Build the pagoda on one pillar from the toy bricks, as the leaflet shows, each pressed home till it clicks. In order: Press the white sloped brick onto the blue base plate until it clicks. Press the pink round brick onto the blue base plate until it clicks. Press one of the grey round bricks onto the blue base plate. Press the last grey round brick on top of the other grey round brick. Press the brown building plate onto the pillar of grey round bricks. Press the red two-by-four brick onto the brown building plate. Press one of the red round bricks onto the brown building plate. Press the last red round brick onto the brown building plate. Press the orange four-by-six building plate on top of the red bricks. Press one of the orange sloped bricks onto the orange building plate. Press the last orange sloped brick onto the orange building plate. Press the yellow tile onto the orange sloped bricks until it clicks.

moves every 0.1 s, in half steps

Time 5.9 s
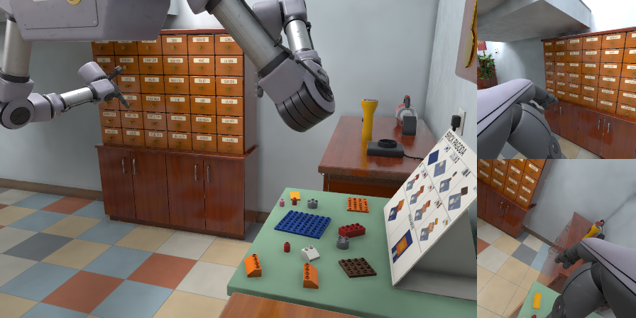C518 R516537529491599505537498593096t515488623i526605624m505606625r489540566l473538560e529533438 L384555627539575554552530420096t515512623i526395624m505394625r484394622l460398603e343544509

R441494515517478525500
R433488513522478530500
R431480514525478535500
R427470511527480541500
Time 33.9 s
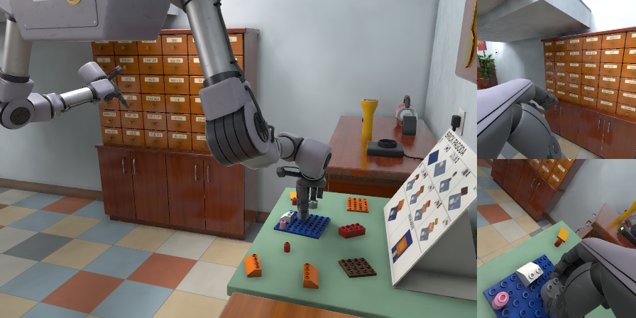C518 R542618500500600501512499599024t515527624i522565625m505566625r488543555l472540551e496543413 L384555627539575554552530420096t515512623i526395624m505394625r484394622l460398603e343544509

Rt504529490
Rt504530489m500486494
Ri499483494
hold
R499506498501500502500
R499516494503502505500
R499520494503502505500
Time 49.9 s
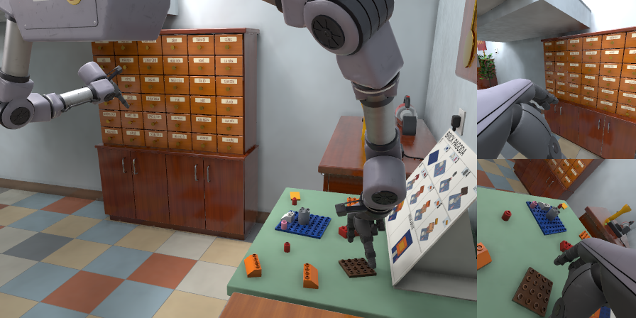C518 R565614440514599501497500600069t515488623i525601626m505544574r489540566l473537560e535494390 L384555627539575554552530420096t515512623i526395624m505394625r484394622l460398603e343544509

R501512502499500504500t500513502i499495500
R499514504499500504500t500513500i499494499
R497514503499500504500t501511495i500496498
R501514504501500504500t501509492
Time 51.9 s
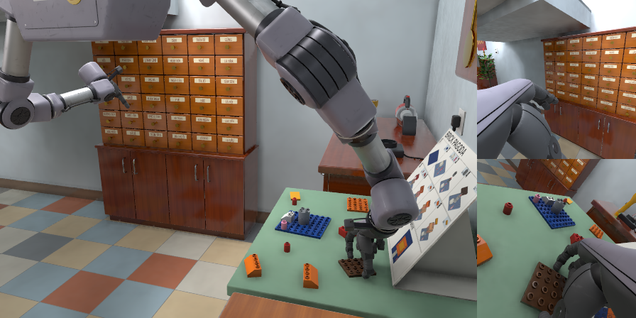C518 R565626443500600500497500600043t516507619i524586621m505544574r489540567l473537559e525514395 L384555627539575554552530420096t515512623i526395624m505394625r484394622l460398603e343544509

R496508499502500500500
Rt500504496i500498497
Rt500502503i500497503m500500499r500500499
Rt500503504i500495503m500500497r500500497l500500498
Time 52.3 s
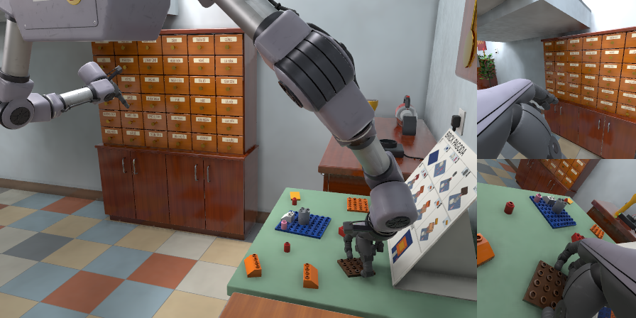C518 R565627443500600501497499600038t516511614i524584616m505544574r489540566l473537559e525515395 L384555627539575554552530420096t515512623i526395624m505394625r484394622l460398603e343544509

Ri500494502
R500502500t500506499i500493498m500500497r500500497l500500497
Rm500500497r500500497
Rm500500497r500500497l500500498
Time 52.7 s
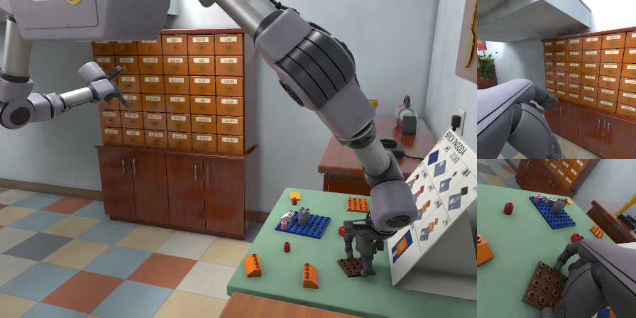C518 R565626443500600501497499600036t515511616i524582617m505544570r489540562l473537556e525514395 L384555627539575554552530420096t515512623i526395624m505394625r484394622l460398603e343544509

Rm500500497r500500497l500501498
R500500498
R500490498500502500500
R500480502500504500500m500500499r500501499l500501499
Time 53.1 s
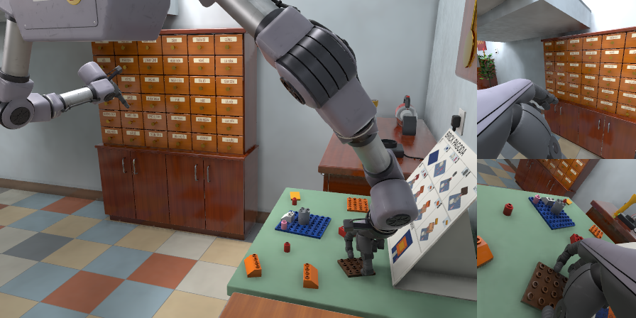C518 R565625443500600501498499600034t515513615i524580616m505544567r489540560l473538554e525513395 L384555627539575554552530420096t515512623i526395624m505394625r484394622l460398603e343544509

R494468515500512500500
R486462532500518500500t501504499i500496499m500500499r500501499l500501499
R478466550500518500500t501505499i500495499m500501498r500501498l500501498
R475476564500516500500m500500497
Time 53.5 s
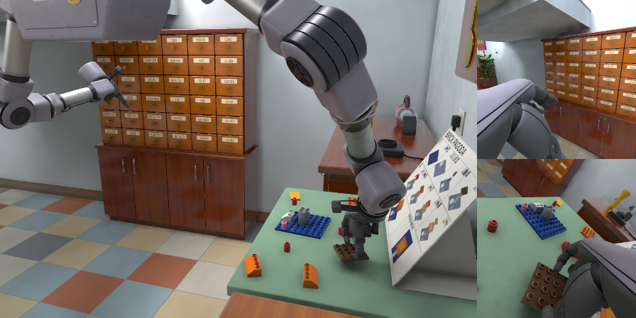C518 R562619450500600501509499600034t515513615i524580616m505544566r488542558l472540553e527507390 L384555627539575554552530420096t515512623i526395624m505394625r484394622l460398603e343544509

R470480573502516500500t500506499m500500497r500501498l500501498
R469482579502518500500m500500498
R468482583500520500500m500501499r500501499
R466482591500522498500i500494498
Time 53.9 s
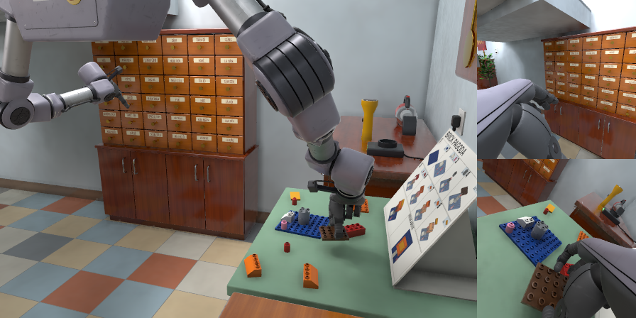C518 R555615467499600501521499598034t515513615i524580616m505545563r488543556l472540551e516516389 L384555627539575554552530420096t515512623i526395624m505394625r484394622l460398603e343544509

R467482595500522498500
R465482596500522498500
R464480600500522498500
R466484591500522498500
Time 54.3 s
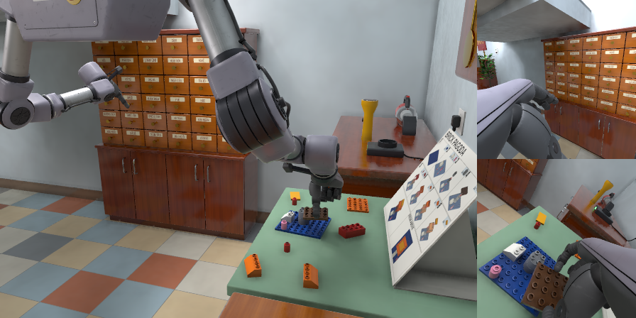C518 R548611487500600501537499593034t515513615i524580616m505545563r488543556l472540551e501532398 L384555627539575554552531420096t515512623i526395624m505394625r484394622l460398603e343544509

R472488575500522500500
R478492557500522500500
R483496543500522500500
R490504524500516498500
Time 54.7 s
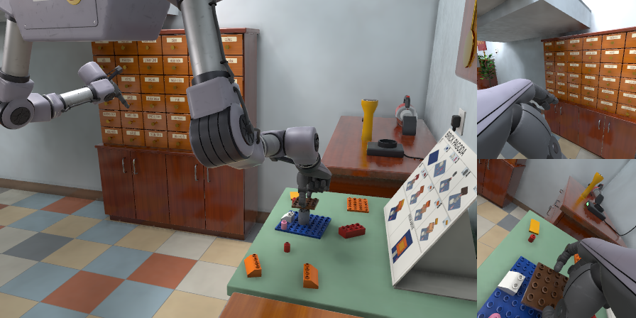C518 R544610498500600501551499586034t515513615i524580616m505545563r488543556l472540551e489542409 L384555627539575554552531420096t515512623i526395624m505394625r484394622l460398603e343544509

R496512509500510500500
R500510502
R500506500500502500500
hold
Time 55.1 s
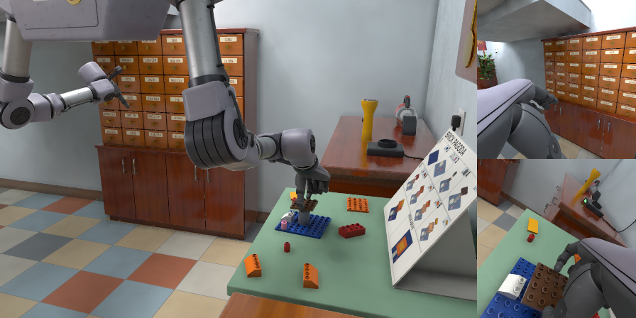C518 R544611498500600501553499585034t515513615i524580616m505545563r488543556l472540551e487544412 L384555627539575554552530420096t515512623i526395624m505394625r484394622l460398603e343544509

R500500500
R500500500
R500506498501502504500
R501516496502504511500
R503516497
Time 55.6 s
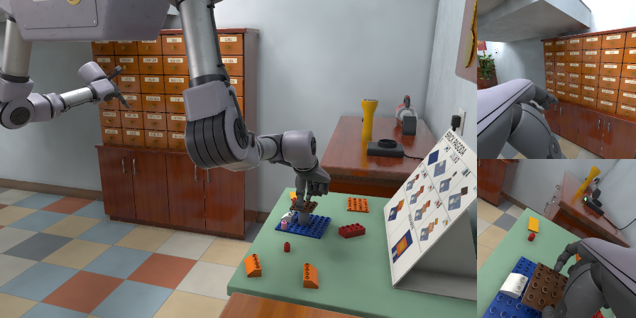C518 R544613498497600502554500584034t515513615i524580616m505545563r488543556l472540551e488544412 L384555627539575554552530420096t515512623i526395624m505394625r484394622l460398603e343544509

R504510501t502506499
R501506502
hold
R498502500
R496500499
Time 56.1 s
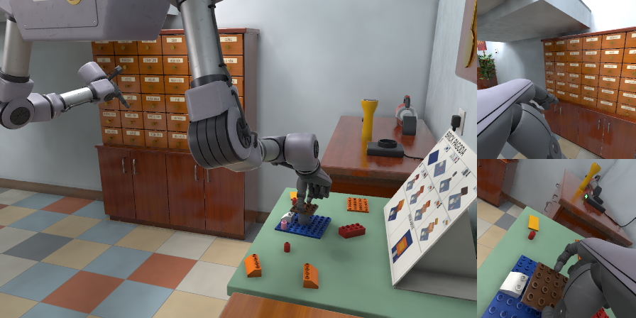C518 R544614498496600502555501584035t515513615i524580615m505545563r488543556l472540551e488544413 L384555627539575554552530420096t515512623i526395624m505394625r484394622l460398603e343544509

R497500497
R501502496
R504502499
R504502501
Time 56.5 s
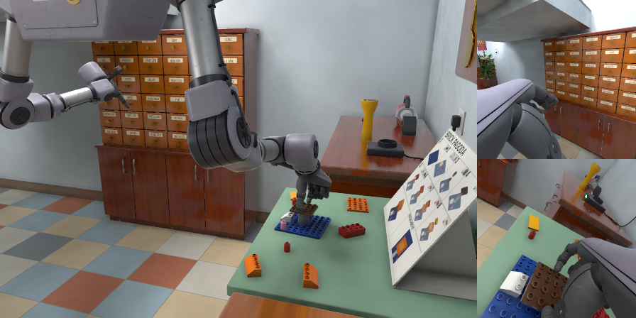C518 R544614498496600502555501584035t516512615i524580615m505545563r488543556l472540551e488544412 L384555627539575554552530420096t515512623i526395624m505394625r484394622l460398603e343544509

R500506500
R496512499
R495518497
R493522496
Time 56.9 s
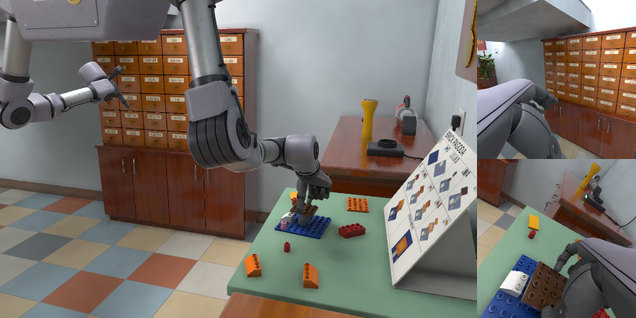C518 R544615498496600502555500584035t516512614i524580615m505545563r488543556l472540551e488544413 L384555627539575554552530420096t515512623i526395624m505394625r484394622l460398603e343544509

R493520494500500502500
Rt500507499i500494499
hold
hold
R497512497
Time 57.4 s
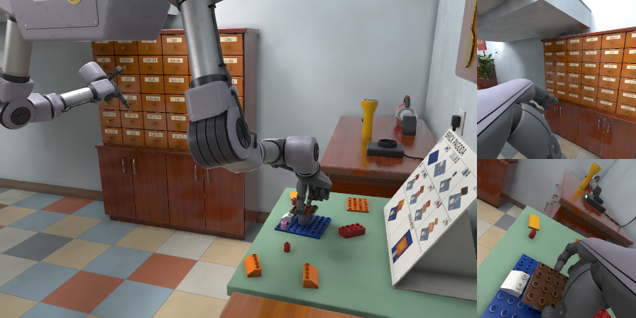C518 R544615498496600503555500584035t516512613i524580614m505545563r488543556l472540551e488544413 L384555627539575554552530420096t515512623i526395624m505394625r484394622l460398603e343544509

R499506498t500508500
R500502500t500503500i500498500
R500500500t500499500i500500501
Rt500499501i500501501
R500498500t500498502i500502502
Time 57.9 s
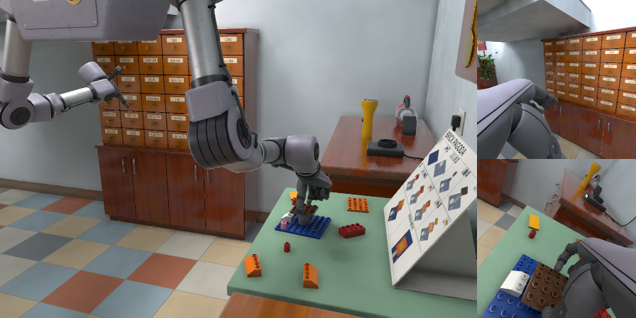C518 R544615498495600502555501584036t515511614i524580615m505545563r488543556l472540551e488544413 L384555627539575554552530420096t515512623i526395624m505394625r484394622l460398603e343544509

R502484499t500498503i500502503
R505472495500502500500t500496505i500504505
R520474484501514494500t500495507i500504507m500499504r500498503l500499503
R533488473503526488500t500499503i500501501m500500506r500499505l500499504
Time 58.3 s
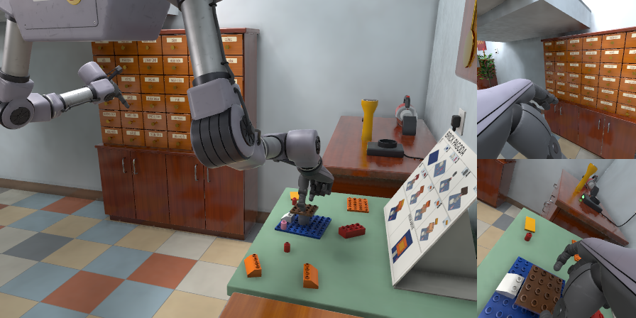C518 R546611497497600503558500582043t515507619i524585621m505545564r488543557l472540552e490543410 L384555627539575554552530420096t515512623i526395624m505394625r484394622l460398603e343544509

R541498467504532484500t500498503i500503503m500500506r500499505l500499504
R548500462506534485500t500498503i500505504m500500506r500499506l500499504
R552504461508534485500m500499505l500499504
R553506459508536483500t500498502m500499504r500499504l500499503
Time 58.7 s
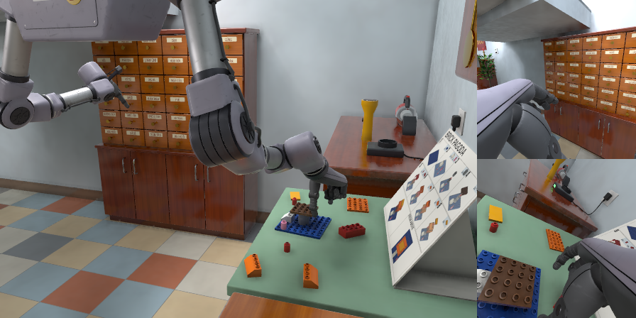C518 R556611489508600506575490566048t515504623i524590625m505544572r489541564l473538557e490541406 L384555627539575554552530420096t515512623i526395624m505394625r484394622l460398603e343544509

R548506462508536483500t500498501l500499502
R543506465510536486500
R538506470511534486500
R528504478511532486500
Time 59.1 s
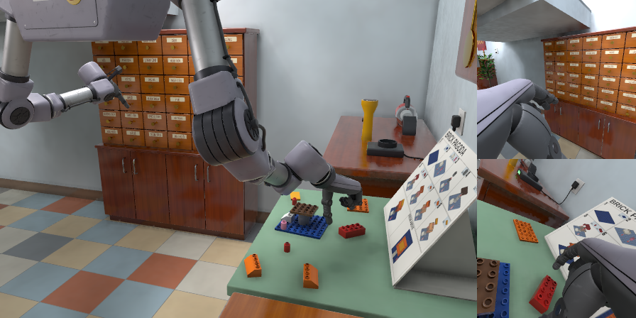C518 R565612482520598509587478545049t515502624i524590626m505544574r489540566l473538559e491540405 L384555627539575554552530420096t515512623i526395624m505394625r484394622l460398603e343544509

R515502489509522490500
hold
R502500500
hold
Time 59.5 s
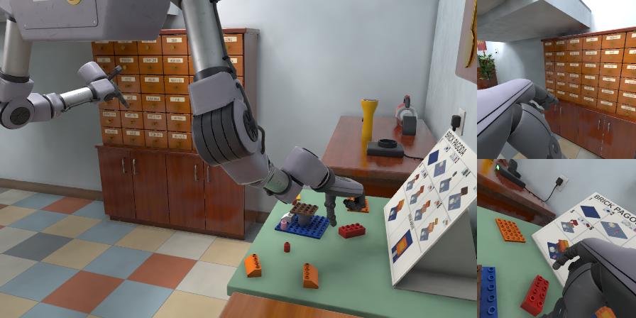C518 R568612481525596510590473535049t515502624i524590626m505544574r489540566l473538559e491540406 L384555627539575554552530420096t515512623i526395624m505394625r484394622l460398603e343544509

hold
Rt500498500i500503500m500500505
Rt500494500i501508500m500505523
Rt500489500i501512500m500528544
Rt500488499i501511499m500552544
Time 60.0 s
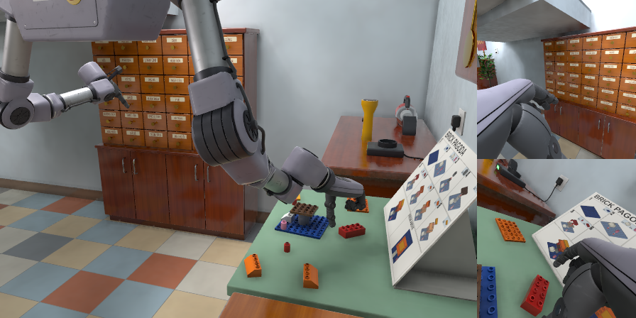C518 R568612481525596510590473535062t515496625i525598626m505548598r489540566l473538559e491540406 L384555627539575554552530420096t515512623i526395624m505394625r484394622l460398603e343544509

Ri501507498m500552527
Rt500496499m500538508
Rm500518500
hold
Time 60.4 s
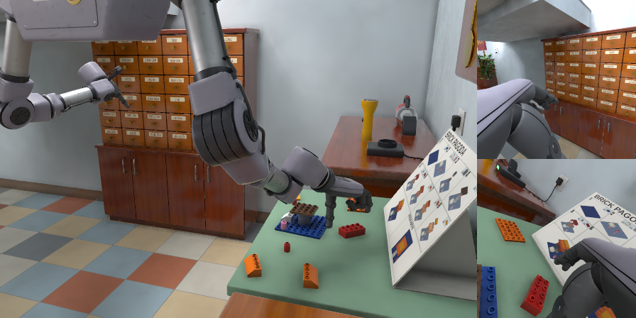C518 R568612481525596510590473535096t515488623i526602626m505604626r489540566l473538559e491540406 L384555627539575554552530420096t515512623i526395624m505394625r484394622l460398603e343544509

R502500500498500501500t500501501i500501500m500498500
R507504504496500507500t500505501i500497500m500493500
R514508511495500513500t500508501i499494499m500489500
R519510515494500515500t500511501i499491500m500489500
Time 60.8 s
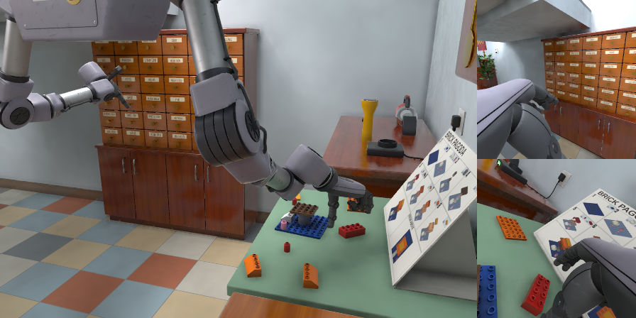C518 R569613481520598508591478536091t515492624i525598626m505599625r489540566l473538559e492541408 L384555627539575554552530420096t515512623i526395624m505394625r484394622l460398603e343544509

R517512516492500517500t500511501i500497500m500495500
R516518512492500517500i500497500m500496500
R514522511494498517500t500502501i500496500m500497500r500500499
R512524509494500517500t500491498i500501500m500499500r500499500
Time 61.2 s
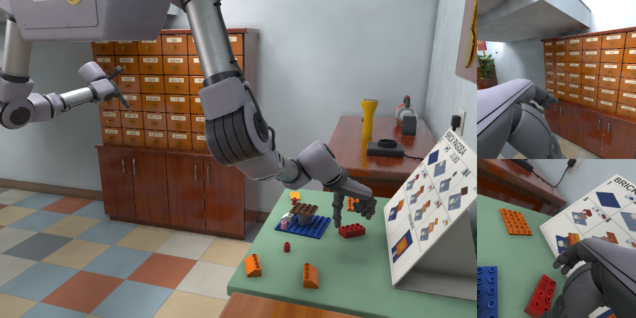C518 R572617484509600504592491537074t515503626i525592626m505592625r489540566l473538559e496543414 L384555627539575554552531420096t515512623i526395624m505394625r484394622l460398603e343544509

R510524509492500517500t500494499i500499500
R506526508t500498499r500500501
R501526502t500502499i500497500m500498500
R499522498500500502500t500503500i500496500m500495500
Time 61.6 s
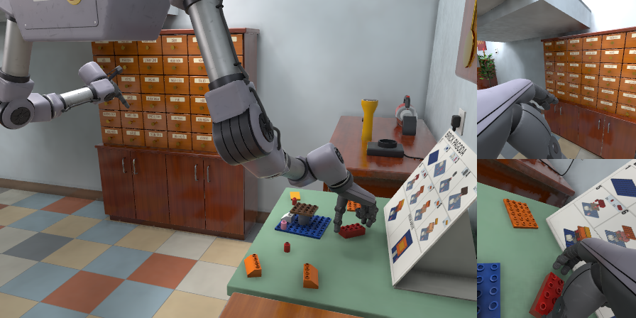C518 R573622485501600500593499537078t515498625i524591626m505591625r489540566l473538559e498544419 L384555627539575554552530420096t515512623i526395624m505394625r484394622l460398603e343544509

Rt500503500
Rt500504500i500497500m500495500
R500500500i500496500m500495500
Rt500503500m500495500
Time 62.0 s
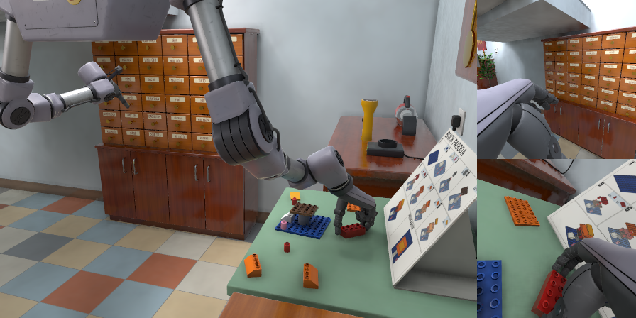C518 R573623485501600500593499537068t515502625i524587626m505585625r489540566l473538559e498544420 L384555627539575554552530420096t515512623i526395624m505394625r484394622l460398603e343544509

Rt500503500i500496500m500495500
Rt500504500i500496500m500495500
Ri500496500m500495500
Rt500498500i500496500m500500499
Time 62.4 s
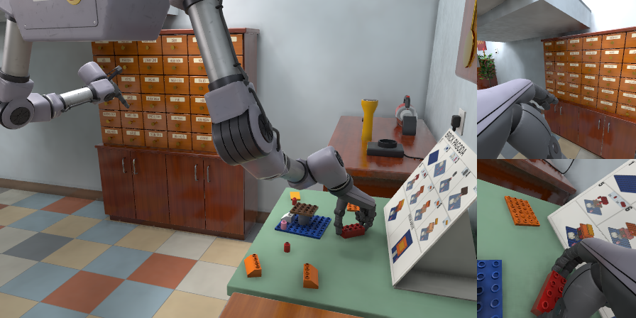C518 R573623485501600500593499537061t515504625i524581626m505580626r489540566l473538559e498544420 L384555627539575554552530420096t515512623i526395624m505394625r484394622l460398603e343544509

Rt500498500i500495500
R500498500i500495500m500501500
R498480500500494500500t500508500i500497499m500497500r500500499
R493462502500484500500t501525499i499491499m500489499r500500497l500500498
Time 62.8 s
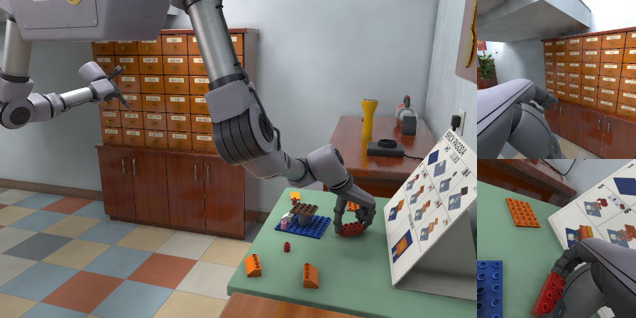C518 R572621485501600500592499540060t515504625i523579625m505579625r489540566l473538559e499544419 L384555627539575554552530420096t515512623i526395624m505394625r484394622l460398603e343544509

R474448512500474500500t502539495i499485497m500483496
R454448522500468500500t503540493i499481496m500482495r500500497l500500497
R437450530500464500500t503540492i498478495m500480494r500500497
R430454535500460500500t504540492r500500497l500500498
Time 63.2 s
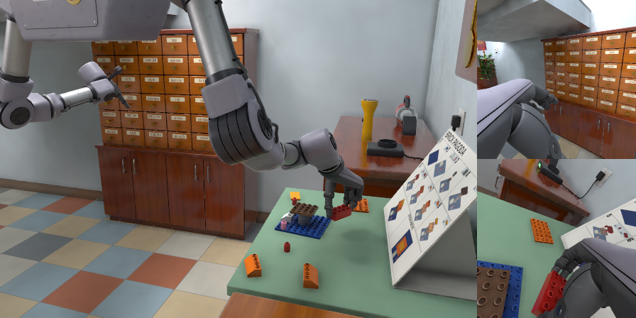C518 R563610490501600500580499560057t514506625i523579625m505579625r489540562l473538556e497541411 L384555627539575554552530420096t515512623i526395624m505394625r484394622l460398603e343544509

R428460534500462500500r500500497l500500498
R431466533501462502500i498479496r500500497l500500498
R440474529501462502500
R453484524502462500500r500501497l500501498
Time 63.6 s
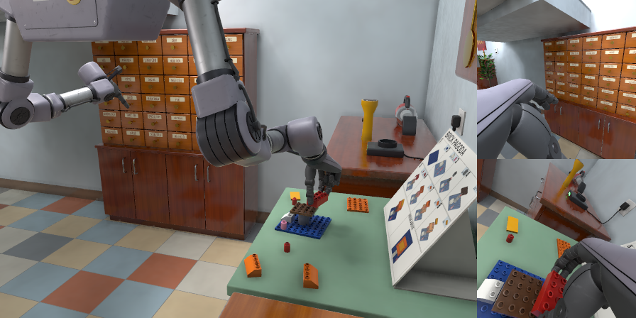C518 R549604496501600501561499579057t514507625i523579625m505579625r489540559l473538554e492541409 L384555627539575554552530420096t515512623i526395624m505394625r484394622l460398603e343544509

R469498517500462500500
R482512508500464502500
R493516502500476502500t505540492r500501499l500501498
R500514500502488500500
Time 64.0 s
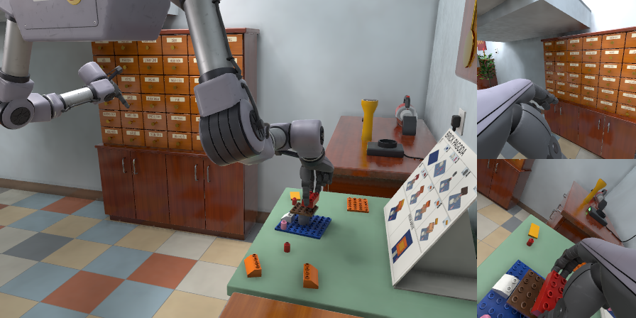C518 R546606498500600501543499590057t515507625i523579625m505579625r488542556l473539552e494541408 L384555627539575554552530420096t515512623i526395624m505394625r484394622l460398603e343544509

R500510502
hold
hold
hold
R498510500495502497500
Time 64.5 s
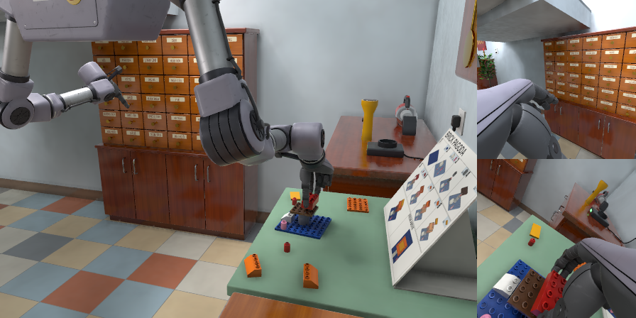C518 R546607498500600502542498591057t515507625i523579625m505579625r488542556l472539551e494541408 L384555627539575554552530420096t515512623i526395624m505394625r484394622l460398603e343544509

R496518499492502492500
R496518501
R500510500
R504504501
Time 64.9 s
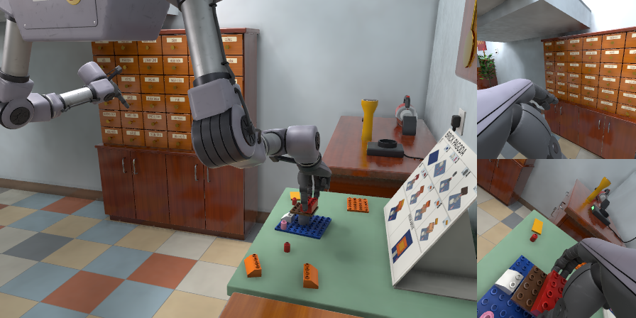C518 R546609498504600498543500590057t515506625i523579625m505579625r488542556l472539551e490543411 L384555627539575554552530420096t515512623i526395624m505394625r484394622l460398603e343544509

hold
R496500499
R497500497
hold
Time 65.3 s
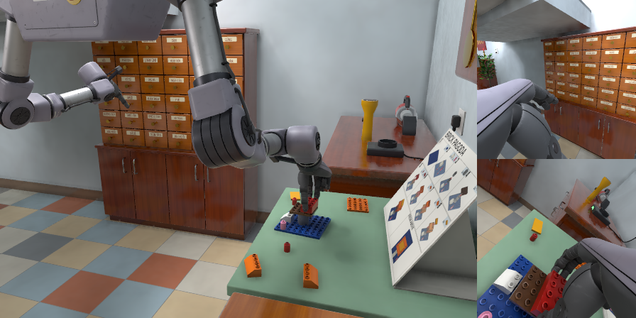C518 R545610498504600498543500590057t515506625i523579625m505579625r488542556l472539551e490543411 L384555627539575554552530420096t515512623i526395624m505394625r484394622l460398603e343544509

R503502497
R504502499
hold
R500506500
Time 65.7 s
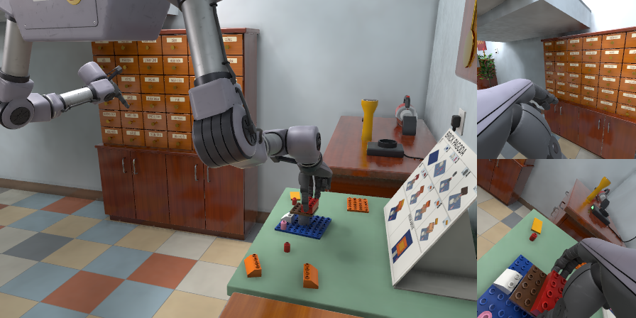C518 R546610498504600498543500590057t515506625i523579625m505578625r488542556l472539551e491543411 L384555627539575554552530420096t515512623i526395624m505394625r484394622l460398603e343544509

R496512499
R495516497
R493522494
R492526492
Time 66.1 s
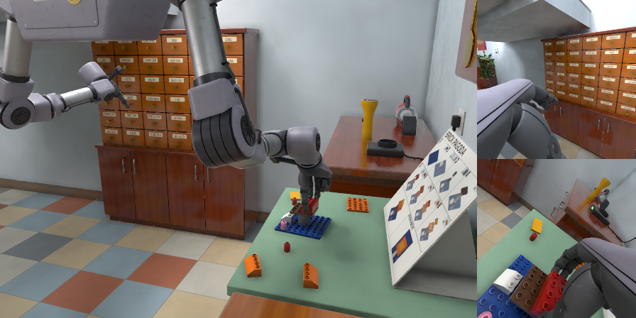C518 R546610498505600498543499590057t515506625i523578625m505578624r488542556l472539551e490543411 L384555627539575554552530420096t515512623i526395624m505394625r484394622l460398603e343544509

R492528490t502541492r500501499l500501500
R492526490
hold
hold
R494516492t503543491i498479496m500481495
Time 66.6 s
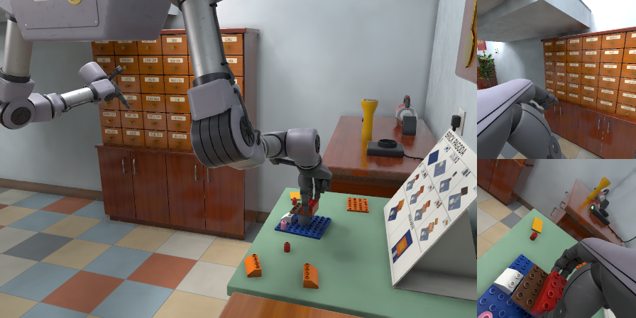C518 R546611498505600499543499590057t515506624i523578625m505578624r488543555l472540551e489543412 L384555627539575554552530420096t515512623i526395624m505394625r484394622l460398603e343544509

R497510495t502533495i499484497m500485496
R499506498t501511500i500494499m500495499
R500502500t500499500i500501500m500499500
Rm500501500
